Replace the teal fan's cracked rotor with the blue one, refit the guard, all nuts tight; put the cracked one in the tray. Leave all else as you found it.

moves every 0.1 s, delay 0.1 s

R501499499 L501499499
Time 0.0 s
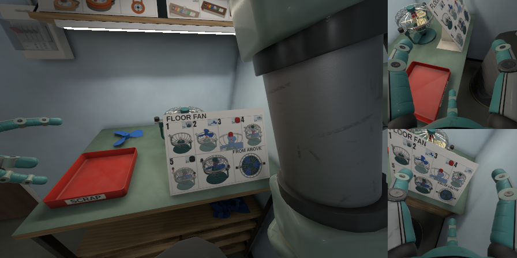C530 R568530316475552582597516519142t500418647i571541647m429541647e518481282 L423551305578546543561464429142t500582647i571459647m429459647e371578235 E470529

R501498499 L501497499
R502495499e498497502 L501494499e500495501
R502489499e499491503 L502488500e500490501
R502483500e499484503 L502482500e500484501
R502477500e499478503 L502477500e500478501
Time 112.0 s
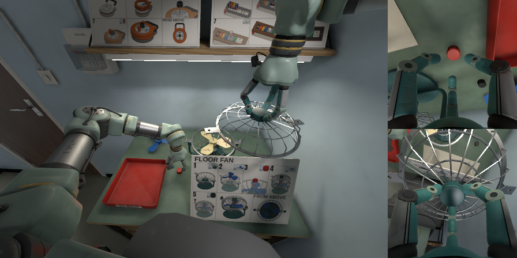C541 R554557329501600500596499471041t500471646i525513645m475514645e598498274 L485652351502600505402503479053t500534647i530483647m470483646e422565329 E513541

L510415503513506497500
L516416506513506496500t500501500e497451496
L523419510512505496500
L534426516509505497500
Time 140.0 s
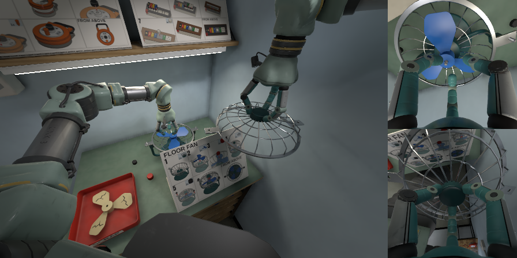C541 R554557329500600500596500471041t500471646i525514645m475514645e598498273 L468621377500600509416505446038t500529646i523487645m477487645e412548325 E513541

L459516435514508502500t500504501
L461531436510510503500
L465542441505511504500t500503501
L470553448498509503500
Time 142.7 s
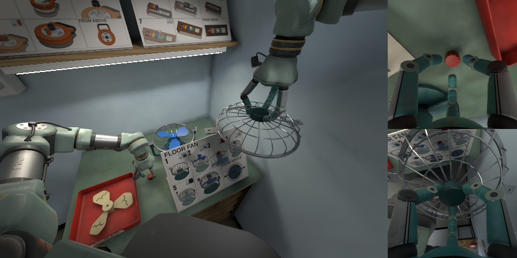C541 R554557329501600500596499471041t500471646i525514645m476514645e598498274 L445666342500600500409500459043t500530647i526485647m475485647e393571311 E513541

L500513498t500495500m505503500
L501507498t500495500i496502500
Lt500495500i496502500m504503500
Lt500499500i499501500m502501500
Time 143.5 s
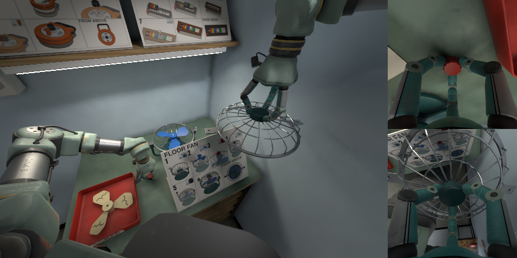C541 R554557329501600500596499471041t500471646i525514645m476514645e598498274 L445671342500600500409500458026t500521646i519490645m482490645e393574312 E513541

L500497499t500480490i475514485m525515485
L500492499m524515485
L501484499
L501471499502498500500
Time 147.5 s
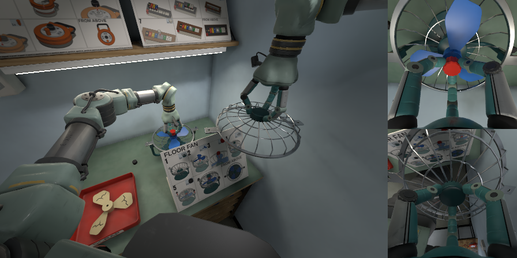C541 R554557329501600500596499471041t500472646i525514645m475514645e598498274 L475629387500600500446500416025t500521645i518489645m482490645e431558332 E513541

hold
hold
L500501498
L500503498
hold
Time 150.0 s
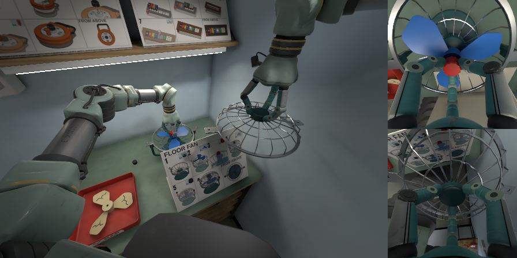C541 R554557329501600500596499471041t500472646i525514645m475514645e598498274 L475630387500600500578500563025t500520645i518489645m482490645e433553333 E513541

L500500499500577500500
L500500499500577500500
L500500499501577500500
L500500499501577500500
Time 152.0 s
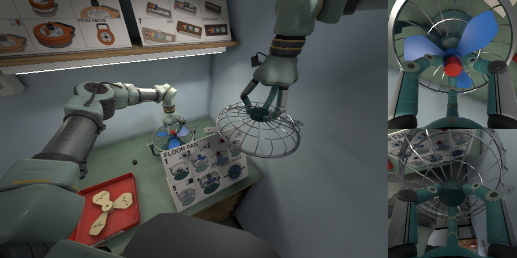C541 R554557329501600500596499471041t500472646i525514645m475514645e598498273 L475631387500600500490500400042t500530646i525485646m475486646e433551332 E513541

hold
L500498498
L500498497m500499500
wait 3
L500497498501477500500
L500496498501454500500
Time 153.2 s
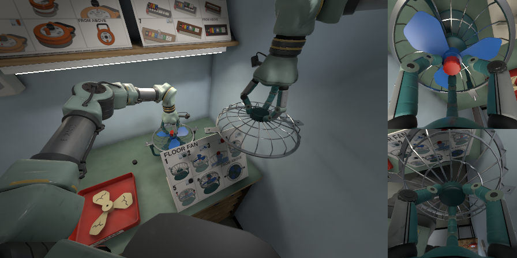C541 R554557329501600500596499471041t500472646i525514645m475514645e598498274 L475630386500600500563500422043t500529646i525485646m474485647e433551332 E513541

L500499498500424500500
L500499498500423500500
L500499498500423500500
L500498498500423500500
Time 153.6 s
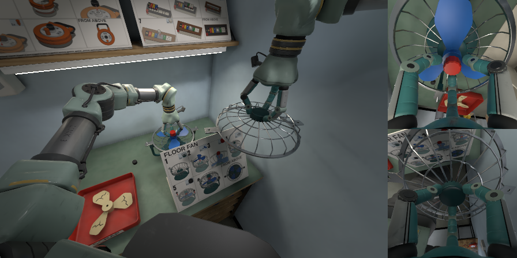C541 R554557329501600500596499471041t500472646i525514645m475514645e598498274 L475630386500600500600500494043t500529646i525485646m474485647e432552332 E513541

L500498498500424500500
L500498498500424500500e504503501
Rt499528486i470481480m534480478 L500498498500424500500
L500498498500424501500
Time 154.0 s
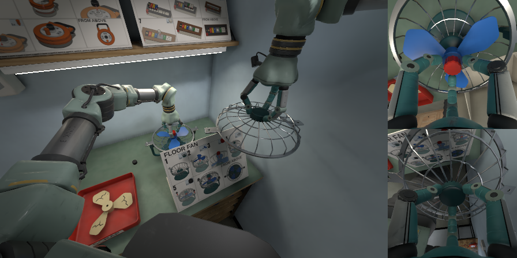C541 R554557329501600500596499471041t500472646i525514645m475514645e598498274 L475630386500600500572500570043t500529646i525485646m474485647e432552332 E513541

L501498498500424501500
L501499498500423501500
L501499498501423500500
L500499498501423500500
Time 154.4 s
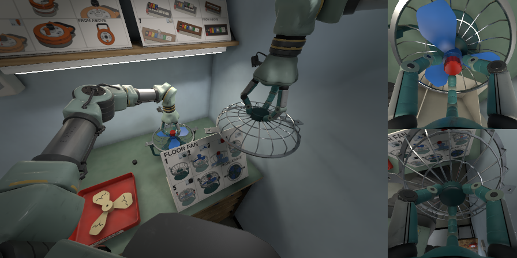C541 R554557329501600500596499471041t500472646i525514645m476514645e598498274 L475630386500600500496500600043t500529646i525485646m474485647e432553332 E513541

L500498498501424500500
L500499498500424500500
L500499498500424500500
L500498499500423500500
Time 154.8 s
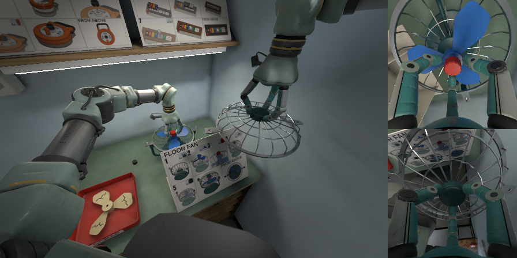C541 R554557329501600500596499471041t500472646i525514645m476514645e598498274 L475630386500600500424500565043t500529646i525485646m474485647e431555332 E513541

L500498499500423500500
L500498498500423500500
L500499498500424500500
L500499498500424500500
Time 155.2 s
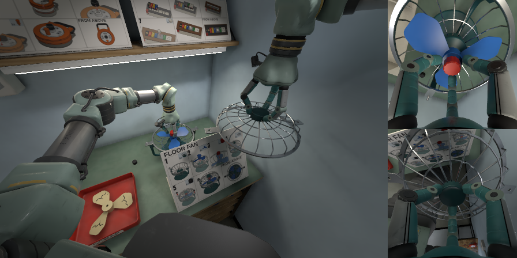C541 R554557329501600500596499471041t500472646i525514645m476514645e598498274 L475630386500600500401500487043t500529646i525485646m474485647e431556332 E513541

L500498498500424500500
L500498498500427500500t500496500i497502500m503502500
L500498498501448500500t500495500i496503500m504503500
Lm504503500
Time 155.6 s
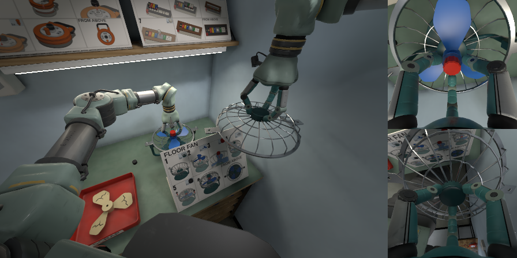C541 R554557329501600500596499471041t500472646i525514645m476514645e598498274 L475630386500600500438500422038t500526646i523486647m476486647e430558332 E513541

L500499498500490500500t500495500i496502500m504503500
Rt499528486i469482480m533479478 L500499498500499500500t500497499i496502498m504503498
L501498498500503500500t500485493i481511490m519511490
L501498498500508500500t500475486i468518478m531518478
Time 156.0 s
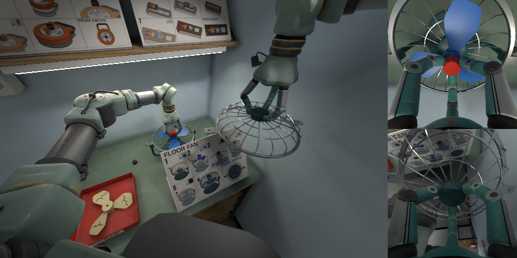C541 R554557329501600500596499471041t500472646i525514645m475514645e598498274 L475630386500600500444500417028t500521645i520489646m481489645e430559332 E513541

L501498498500527500500t500478489i472517482m528515482
L500497498500550500500t500477488i471518480m530516480
L500497498500568500500m530515480
L500497498500576500500i472517481
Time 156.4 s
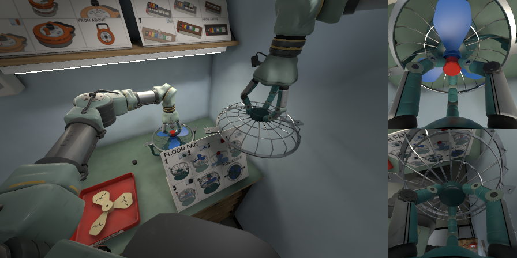C541 R554557329501600500596499471041t500472646i525514645m475514645e598498273 L475630386500600500415500447026t500520645i518489645m481490645e430558332 E513541

L500497498500579500500t500477487i470518479m531516479
L500497498500581500500t500474485i467520475m534518475
L500497498500581500500t500471482i465522471m537519471
L500497498500582500500t500470481i464522469m538520469
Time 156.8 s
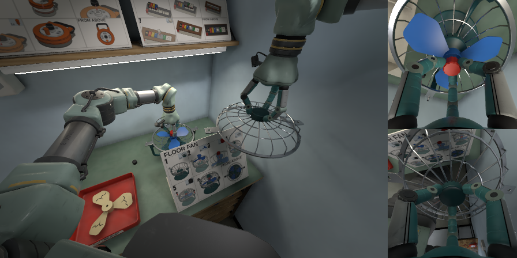C541 R554557329501600500596499471041t500472646i525514645m475514645e598498273 L475630386500600500405500530025t500520645i518489645m481490645e431556332 E513541

L500497498500581500500i464522470m538520470
L500497497500581500500t500471482
L500497497500581500500
L500497497500582500500
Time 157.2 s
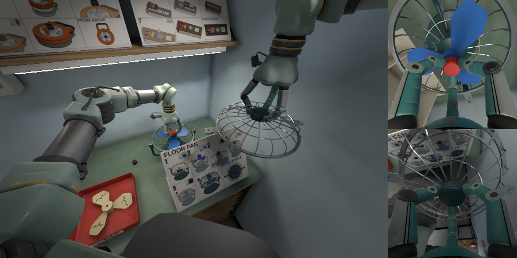C541 R554557329501600500596499471041t500472646i525514645m475514645e598498273 L475630386500600500463500593025t500520645i518489645m481491645e431554332 E513541

L500497497500582500500
L500497497500582500500
L500497497500581500500
L500497497500581500500
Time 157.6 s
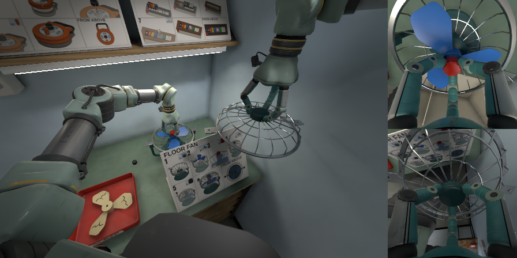C541 R554557329501600500596499471041t500472646i525514645m475514645e598498273 L475630386500600500549500587025t500520645i518489645m481491645e432553332 E513541

L499497497500581500500
L499497498500581500500
L499497498500582500500
L499497498500582500500
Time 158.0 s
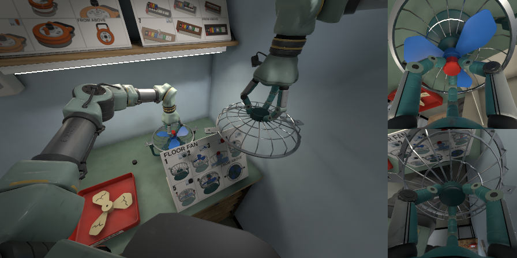C541 R554557329501600500596499471041t500472646i525514645m475514645e598498273 L475630386500600500598500518025t500520645i518489645m482491645e432552332 E513541

L499497498500581500500
L499497498500581500500i464523470m538519470
L499497498500581500500
L499497498500581500500
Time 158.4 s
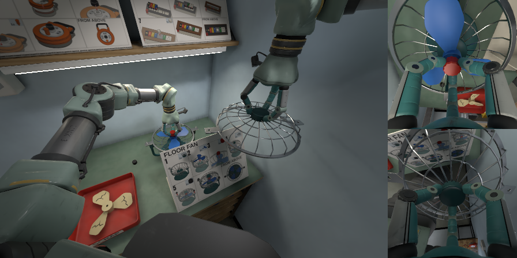C541 R554557329501600500596499471041t500472646i525514645m475514645e598498273 L475630386500600500576500435025t500520645i519490645m482490645e433551332 E513541

L500497498500582500500
L500497498500578500500
L500497498500557500500i463521470m536519471
L500497498500533500500t500477488i471517480m529515481
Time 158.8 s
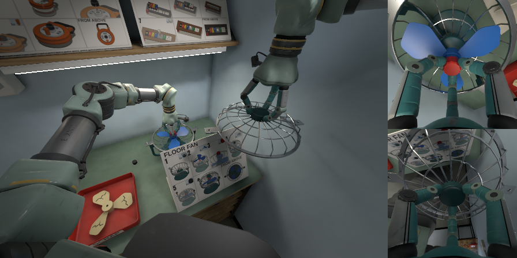C541 R554557329501600500596499471041t500472646i525514645m475514645e598498273 L475630386500600500504500400025t500520645i519490645m483490645e433550332 E513541

Lt500492497i489507495m511506495
L500496498t500501500i501500500m499500500
Lt500502500i502499500m499499500
Lt500503500i502499500m498498500
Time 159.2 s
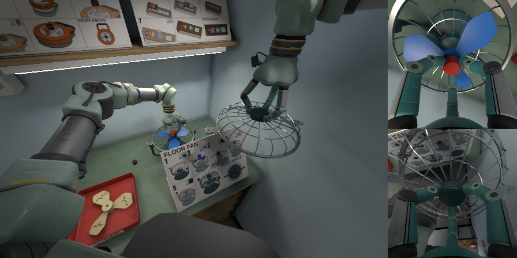C541 R554557329501600500596499471041t500472646i525514645m475514645e598498273 L475630386500600500492500400030t500523646i521489646m480489646e433550332 E513541

Lt500503499i503499499m498498499
Lm498498499
Lt500502500i502499500m497498500
Lt500503501i502498501m496498501
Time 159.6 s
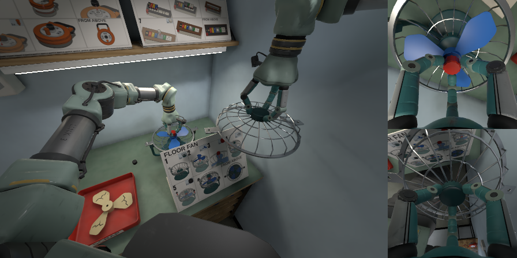C541 R554557329501600500596499471041t500472646i525514645m475514645e598498274 L475630386500600500492500400037t500526645i524487646m477486645e433550332 E513541

Lt500503501
Lt500503501i502498501m497499501
L501499498500488500500t500502501
L501500499500466500500
L501500499501445500500
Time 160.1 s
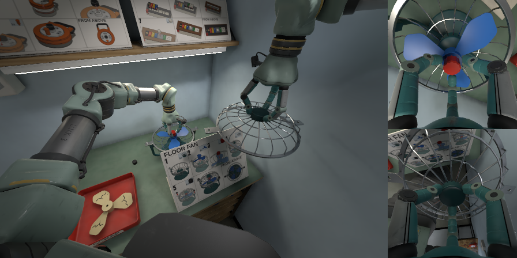C541 R554557329501600500596499471041t500472646i525514645m475514645e598498274 L475630386500600500504500400043t500529646i526486646m475485646e433550332 E513541

L501499499501432500500t500501500
L500499498501426500500
L500498498500424500500
L500499498500424500500
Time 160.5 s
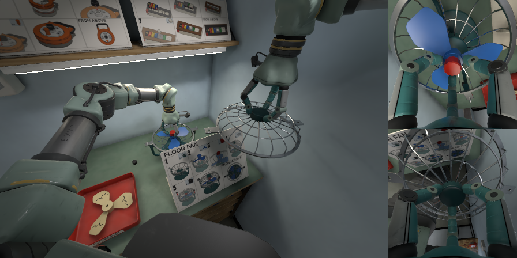C541 R554557329501600500596499471041t500472646i525514645m475514645e598498274 L475630387500600500572500430043t500530646i526485646m475485646e433551332 E513541

L500498498500424500500e505502501
Rt499528486i468483480m533478478 L500499498500423500500
L500498498500423500500
L500499498501423500500
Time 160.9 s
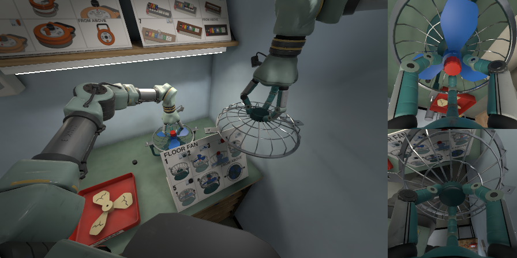C541 R554557329501600500596499471041t500472646i524514645m475514645e598498274 L475630387500600500600500506043t500530646i526485646m475485646e433552332 E513541

Rt499528486m533479479 L500499498501424500500
L500498498501424500500
L500498498500424500500
L500498498500423500500
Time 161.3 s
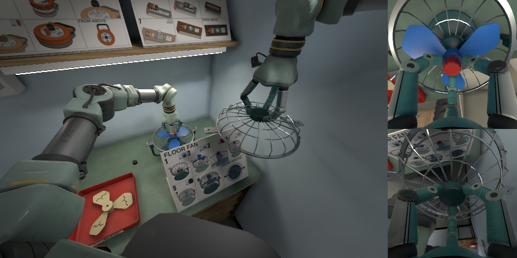C541 R554558329501600500596499471041t500472646i524515645m475514646e598498274 L475630386500600500563500578043t500530646i526485646m475485646e432553332 E513541

L500498498500423500500
Rt499528486i470482480m532480479 L500498498500423500500
L500499498500424500500
L501499498500424500500
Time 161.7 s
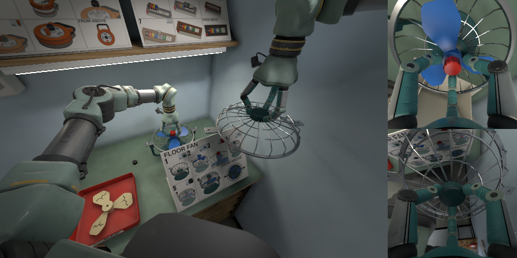C541 R554558329501600500596499471041t500472646i524514645m475514645e598498274 L475630386500600500484500599043t500530646i526485646m475485646e432554332 E513541

Rt499528485i469481480m534479477 L500499498500424500500
Rt499529486m535479477 L500498498500423500500
L500498498500423500500
Rt499529485i468481479m536478476 L501498498500423500500
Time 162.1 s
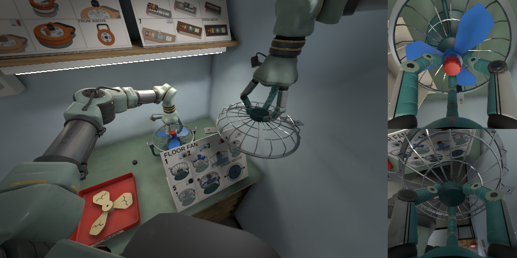C541 R554557329501600500596499471041t500472646i524514645m475514645e598498274 L475630387500600500416500555043t500530646i526485646m475485646e431555332 E513541

Rt499529485m534479477 L501499498500424500500
L500499498500424500500
L500499498500424500500
Rt499529485m535479476 L500498498500424500500
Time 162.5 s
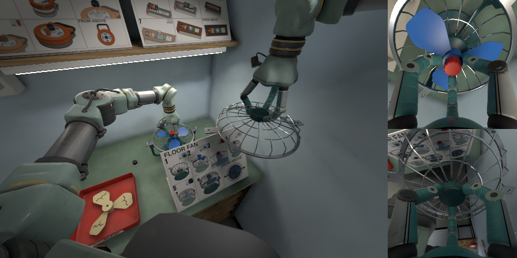C541 R554558329501600500596499471041t500472646i524514645m475514645e598498274 L475630387500600500403500475043t500530646i526485646m475485646e431557332 E513541

L500498498500423500500
L500498498500436501500t500496500i496502500m504502500
hold
Lt500496500i496502500
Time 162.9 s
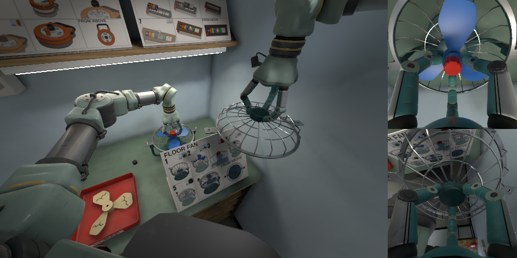C541 R554557329501600500596499471041t500472646i524514645m475514645e598498274 L475630386500600500443500418038t500527646i523487646m477487646e431559332 E513541

L500498498500496500500t500496500i496502500m504502500
Lt500496500i496502500
L500498498501503500500t500497499i496502499m504502499
L500499498501517500500t500485494i481511490m518511491
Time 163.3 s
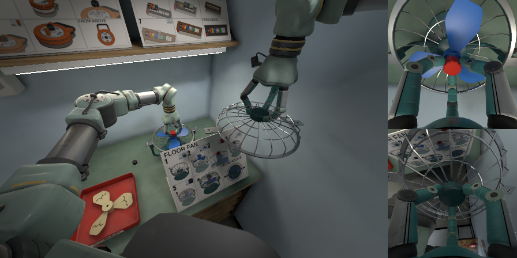C541 R554558329501600500596499471041t500472646i524514645m475514645e598498274 L475630386500600500446500416030t500523646i520488647m480488646e431559332 E513541

L500499498500539500500t500474486i468518477m531518478
L500498498500560500500t500470482i464521471m536520471
L500498498500573500500t500472483i466521473m535519473
L500498498500579500500t500474485i468520475m534518475
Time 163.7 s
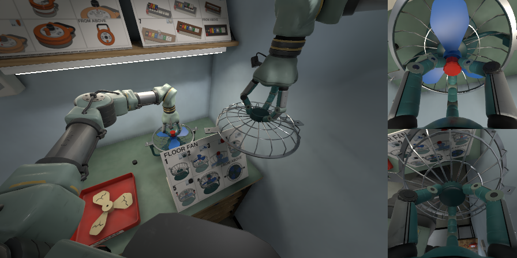C541 R554558329501600500596499471041t500472646i524514645m475514645e598498273 L475631386500600500411500454025t500520645i517489645m482490645e431558332 E513541

L500497498500581500500m533518475
L501497499500581500500
L501497498500581500500
L501497498500582500500
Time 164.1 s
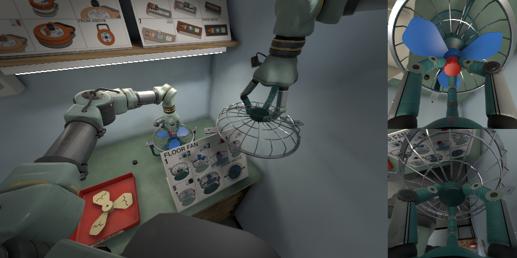C541 R554557329501600500596499471041t500472646i524514645m475514645e598498273 L475631386500600500408500539025t500520645i518489645m482490645e431556332 E513541

L501498498500582500500
L501498498500582500500
L501498498500582500500
L501497498500582500500
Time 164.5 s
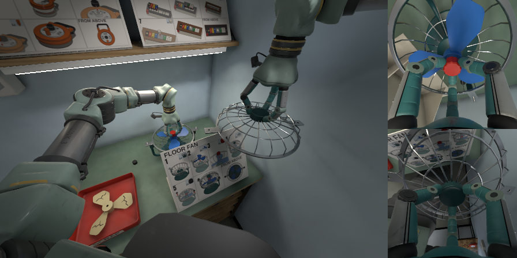C541 R554557329501600500596499471041t500472646i524514645m475514645e598498273 L475631386500600500473500596025t500520645i517489645m482490645e432555332 E513541

L501497498500582500500
L500497498500581500500
L500497498500581500500
L500497498500581500500
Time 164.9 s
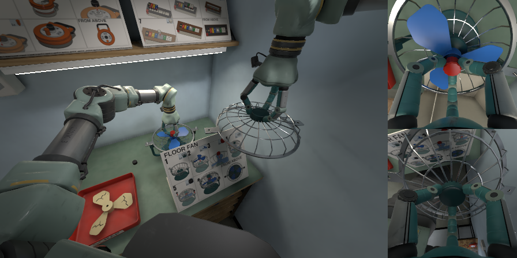C541 R554558329501600500596499471041t500472646i524514645m475514645e598498273 L475631386500600500557500582025t500520645i517489645m482490645e432553332 E513541

L500498498500582500500
L500498498500582500500
L500497498500582500500
L500497498500582500500
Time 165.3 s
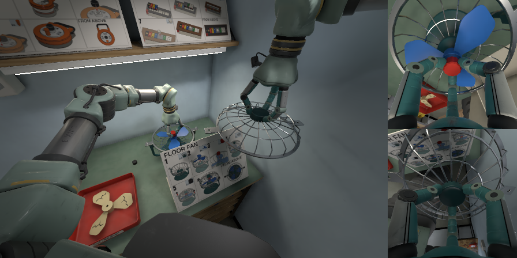C541 R554557329501600500596499471041t500472646i524514645m475514645e598498273 L475631386500600500600500507025t500520645i517489645m482490645e433552332 E513541

L500498498500582500500i468521475m534518475
L500498498500581500500
L500498498500581500500
L500498498500581500500
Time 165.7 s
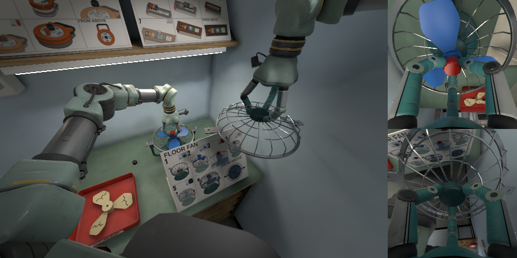C541 R554557329501600500596499471041t500472646i524514645m475514645e598498273 L475631386500600500569500427025t500521645i518489645m482490645e433551332 E513541

L500498498500582500500
L500497498500569500500
L500497498500545500500
Lt500486494i482512490m519510490
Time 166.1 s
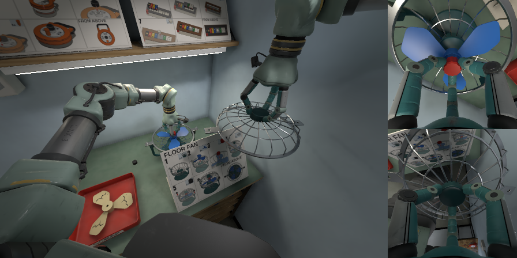C541 R554558329501600500596499471041t500472646i524514645m475514645e598498274 L475631386500600500499500400025t500521645i518490645m482489645e433551332 E513541

Lt500500499i499500500m501500500
L500496498t500501500i501499500m499499500
L500497498500501500500t500502500i502499500m498499500
Rt499529485i469480479m536479476 Lt500503500i502499500m498498500
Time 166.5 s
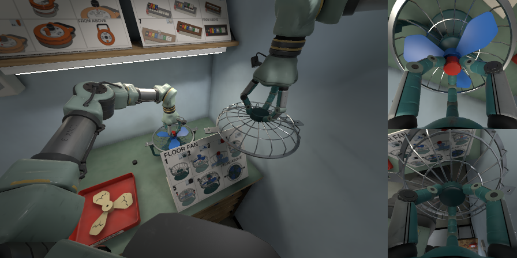C541 R554558329501600500596499471041t500472646i524514645m475514645e598498274 L475631386500600500492500400031t500523646i520488646m480488646e433550332 E513541

Lt500505500i504498500m496498500
Lt500505500i505497500m496497500
Lt500504501i504498500m496498500
hold
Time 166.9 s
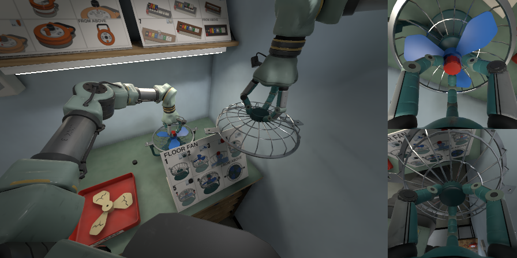C541 R554557329501600500596499471041t500472646i525514645m475514645e598498274 L475630387500600500492500400041t500529646i525486646m476486646e433550332 E513541

L501499498500487500500m498499501
L501499498500465500500
L501499498500445500500i501500500
L500499498500432500500
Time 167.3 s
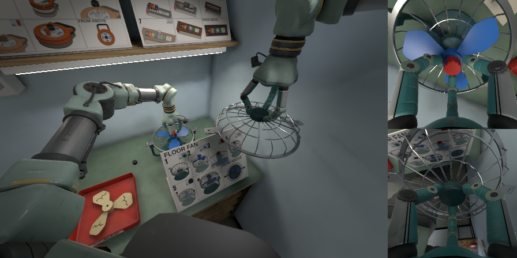C541 R554558329501600500596499471041t500472646i525514645m475514645e598498274 L475630386500600500520500402043t500530646i525485646m474485647e433551332 E513541

L500499498500427500500
L499499498501424500500
L500499498501424500500
L500499498500423500500
